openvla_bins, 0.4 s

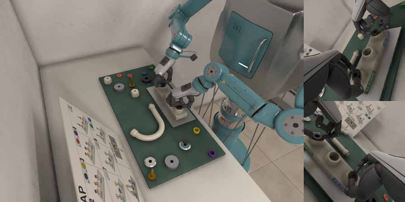R 47 -70 961, 0 74 67, -82 38 -43, 11, tips 18 28 107, 18 64 108, 6 45 63. L 110 29 864, -4 73 68, 100 8 -3, 11, tips 18 -28 107, 18 -64 108, 6 -45 63. Base. Camera 1480, 3 -71 -70

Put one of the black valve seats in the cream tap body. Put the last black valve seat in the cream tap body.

125 126 128 128 125 125 43 127 125 128 128 132 128 128 128 132 130 128 125 128 127 127 46 128 131 128 128 123 128 128 128 129 128 128 128
